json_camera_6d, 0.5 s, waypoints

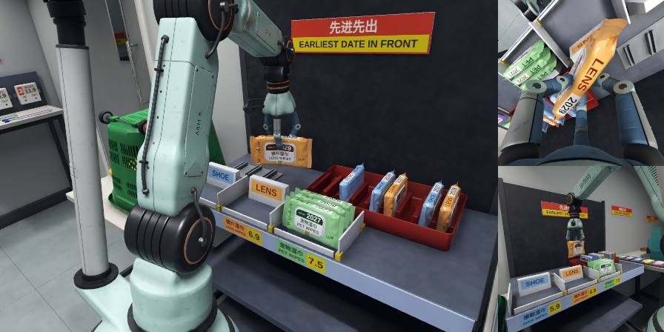R 93 -69 944, 9 89 44, 25 -45 86, 25, tips 0 -21 147, 17 11 146, -17 11 146. Base. Camera 556, -8 -90 -43
{"arm": {"position": [0.093, -0.069, 0.944], "rotation": [-0.963, -0.030, 0.267, 0.251, -0.451, 0.856], "gripper": 0.025, "thumb": [0.000, -0.021, 0.147], "index": [0.017, 0.011, 0.146], "middle": [-0.017, 0.011, 0.146]}, "base": [0.000, 0.000, 0.000]}

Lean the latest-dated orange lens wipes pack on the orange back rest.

{"arm": {"position": [0.035, -0.023, 0.961], "rotation": [-0.782, -0.207, 0.588, 0.618, -0.380, 0.688], "gripper": 0.023, "thumb": [0.000, -0.019, 0.146], "index": [0.017, 0.010, 0.147], "middle": [-0.017, 0.009, 0.146]}, "base": [-0.001, 0.000, 0.000]}
